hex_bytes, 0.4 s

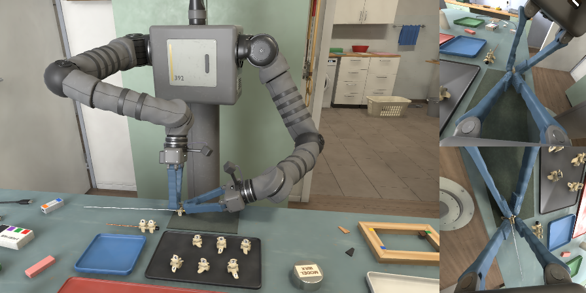R -129 463 685, -3 94 -34, -9 -35 -93, 9. L -90 468 679, -94 34 9, 9 0 100, 0. Camera 1291, 0 38 92, 100 0 0

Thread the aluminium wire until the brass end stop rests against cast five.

800800800800800800CD5800800800800800800E10
